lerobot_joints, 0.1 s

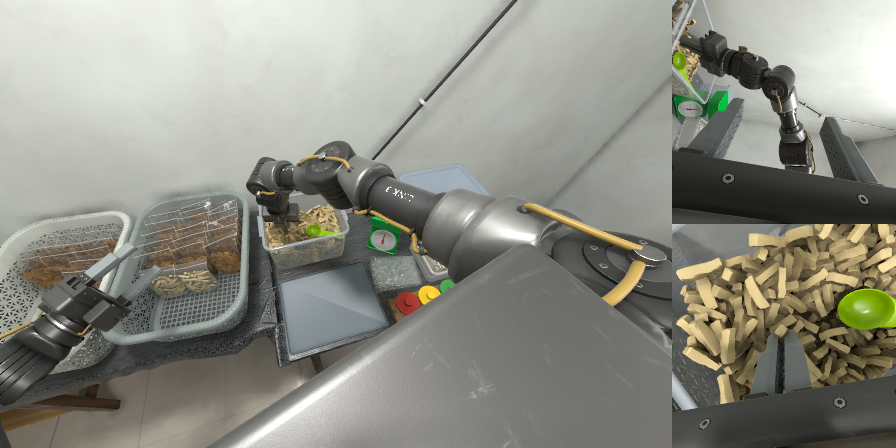R joints 74 -1 -118 35 -56 -2 -16, 676 -161 136, 22 -13 -97, -50 -87 0, 4. L joints 10 21 10 115 -66 3 134, 512 166 411, 50 -86 0, 0 0 100, 75. Torso joints 899. Base. Head -30 52. Camera 115 -38 838, 53 -31 -79, -50 -87 0
{"right_j1.pos": 74.2, "right_j2.pos": -1.0, "right_j3.pos": -117.7, "right_j4.pos": 35.1, "right_j5.pos": -56.4, "right_j6.pos": -2.5, "right_j7.pos": -16.4, "right_grip.pos": 4, "left_j1.pos": 10.5, "left_j2.pos": 21.1, "left_j3.pos": 9.7, "left_j4.pos": 115.5, "left_j5.pos": -65.7, "left_j6.pos": 3.2, "left_j7.pos": 133.5, "left_grip.pos": 68, "t1.pos": 899.4, "forward.pos": 0.0, "left.pos": 0.0, "turn_left.pos": 0.0, "pan.pos": -30.1, "tilt.pos": 51.9}

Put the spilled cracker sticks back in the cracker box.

{"right_j1.pos": 74.1, "right_j2.pos": -1.1, "right_j3.pos": -117.8, "right_j4.pos": 34.9, "right_j5.pos": -56.4, "right_j6.pos": -2.4, "right_j7.pos": -16.5, "right_grip.pos": 40, "left_j1.pos": 10.5, "left_j2.pos": 21.1, "left_j3.pos": 9.7, "left_j4.pos": 115.5, "left_j5.pos": -65.7, "left_j6.pos": 3.2, "left_j7.pos": 133.5, "left_grip.pos": 68, "t1.pos": 899.3, "forward.pos": 0.0, "left.pos": -0.2, "turn_left.pos": 0.0, "pan.pos": -30.0, "tilt.pos": 51.9}
